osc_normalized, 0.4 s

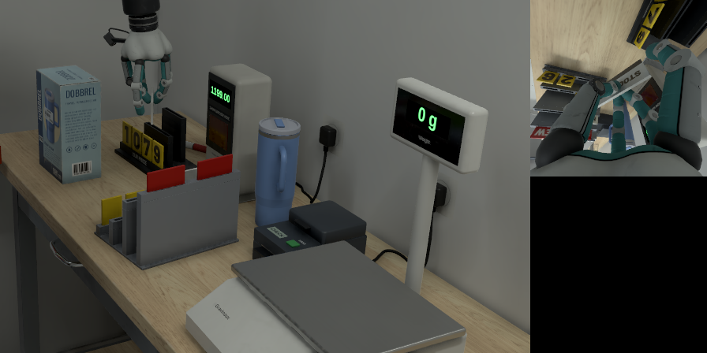R 610 163 218, 12 -4 -99, 88 -47 12, 3, tips 0 -8 146, 67 -22 147, 6 8 146, -6 8 146, -67 -22 147. Camera -186 -1474 791, 52 77 -38, 84 -53 6

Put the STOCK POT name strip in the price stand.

[0.280, 0.478, -0.183, 0.026, 0.018, 0.548, 1.00, 0.000, 0.000, 0.000, 0.000, 0.000, 0.000, 0.000, 0.000, 0.000, 0.000, 0.000, 0.000, 0.000, 0.000, 0.000]
